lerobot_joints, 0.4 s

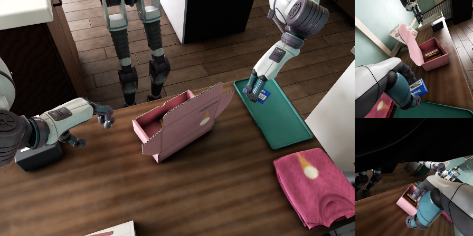R joints 71 50 -57 68 121 -96 -97, 684 -354 205, -4 26 -97, -34 90 25, 56, tips 21 20 153, 30 96 155, 6 96 155. L joints 50 39 -34 95 71 -75 -32, 699 182 147, 1 0 -100, -44 90 -1, 45, tips 21 -27 153, 30 -92 155, 6 -93 154. Torso joints 550. Base. Camera 1097 -327 835, -48 26 -84, 42 91 4
{"right_j1.pos": 71.2, "right_j2.pos": 50.5, "right_j3.pos": -56.7, "right_j4.pos": 67.5, "right_j5.pos": 121.0, "right_j6.pos": -95.8, "right_j7.pos": -96.8, "right_grip.pos": 47, "right_thumb_x.pos": 21.3, "right_thumb_y.pos": 19.6, "right_thumb_z.pos": 153.3, "right_index_x.pos": 30.1, "right_index_y.pos": 95.9, "right_index_z.pos": 154.6, "right_middle_x.pos": 6.0, "right_middle_y.pos": 96.2, "right_middle_z.pos": 154.8, "left_j1.pos": 49.7, "left_j2.pos": 38.6, "left_j3.pos": -34.2, "left_j4.pos": 95.4, "left_j5.pos": 71.4, "left_j6.pos": -75.2, "left_j7.pos": -32.5, "left_grip.pos": 38, "left_thumb_x.pos": 20.9, "left_thumb_y.pos": -26.6, "left_thumb_z.pos": 153.2, "left_index_x.pos": 30.4, "left_index_y.pos": -91.6, "left_index_z.pos": 155.0, "left_middle_x.pos": 5.9, "left_middle_y.pos": -93.2, "left_middle_z.pos": 153.5, "t1.pos": 549.9, "forward.pos": 0.0, "left.pos": 0.0, "turn_left.pos": 0.0}

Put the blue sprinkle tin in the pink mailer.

{"right_j1.pos": 71.1, "right_j2.pos": 50.5, "right_j3.pos": -56.7, "right_j4.pos": 67.6, "right_j5.pos": 121.0, "right_j6.pos": -95.8, "right_j7.pos": -96.8, "right_grip.pos": 47, "right_thumb_x.pos": 21.4, "right_thumb_y.pos": 19.8, "right_thumb_z.pos": 153.7, "right_index_x.pos": 30.0, "right_index_y.pos": 96.2, "right_index_z.pos": 153.9, "right_middle_x.pos": 6.0, "right_middle_y.pos": 96.3, "right_middle_z.pos": 154.9, "left_j1.pos": 48.4, "left_j2.pos": 38.2, "left_j3.pos": -36.3, "left_j4.pos": 101.5, "left_j5.pos": 75.6, "left_j6.pos": -78.8, "left_j7.pos": -37.5, "left_grip.pos": 26, "left_thumb_x.pos": 23.9, "left_thumb_y.pos": -36.6, "left_thumb_z.pos": 151.2, "left_index_x.pos": 30.0, "left_index_y.pos": -82.4, "left_index_z.pos": 153.6, "left_middle_x.pos": 5.9, "left_middle_y.pos": -92.1, "left_middle_z.pos": 153.3, "t1.pos": 549.9, "forward.pos": 0.0, "left.pos": 0.1, "turn_left.pos": 0.0}
